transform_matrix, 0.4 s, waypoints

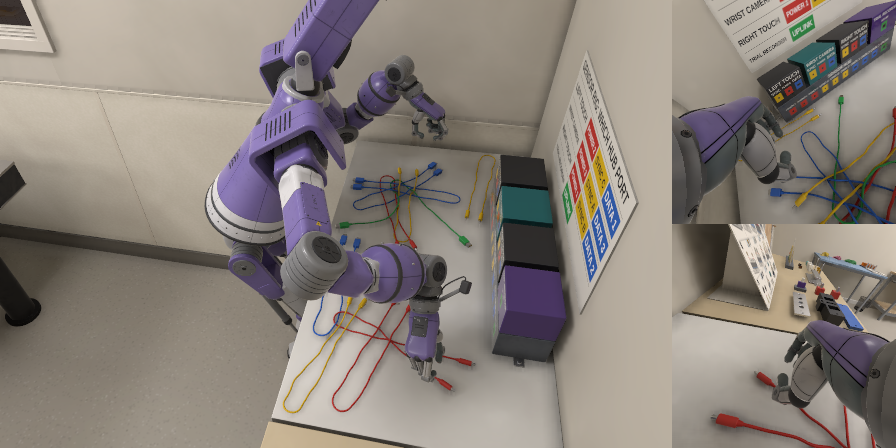R 316 -536 53, 29 -17 -94, -50 -87 0, 11, tips 17 29 106, 18 65 107, 6 44 74, -10 40 66. L 420 153 169, -2 -17 -98, -89 45 -7, 14, tips 17 -26 107, 17 -68 108, 6 -43 74, -10 -40 66. Base. Camera 93 -1096 1041, 2 72 -69, 100 -6 -3
right matrix: 0.818 -0.499 0.287 0.316 -0.470 -0.867 -0.167 -0.536 0.332 0.002 -0.943 0.053; gripper: 0.011; thumb: 0.017 0.029 0.106; index: 0.018 0.065 0.107; middle: 0.006 0.044 0.074; ring: -0.010 0.040 0.066
left matrix: -0.454 -0.891 -0.015 0.420 -0.876 0.450 -0.173 0.153 0.161 -0.065 -0.985 0.169; gripper: 0.014; thumb: 0.017 -0.026 0.107; index: 0.017 -0.068 0.108; middle: 0.006 -0.043 0.074; ring: -0.010 -0.040 0.066
base: 0.000 0.000 0.000

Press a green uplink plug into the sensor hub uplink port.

right matrix: 0.818 -0.499 0.284 0.317 -0.472 -0.866 -0.165 -0.532 0.328 0.001 -0.945 0.056; gripper: 0.012; thumb: 0.017 0.028 0.106; index: 0.018 0.067 0.107; ring: -0.010 0.040 0.065
left matrix: -0.452 -0.892 -0.022 0.421 -0.877 0.449 -0.169 0.153 0.160 -0.057 -0.985 0.169; thumb: 0.017 -0.026 0.106; middle: 0.006 -0.044 0.074; ring: -0.010 -0.040 0.065
base: -0.001 0.000 0.000
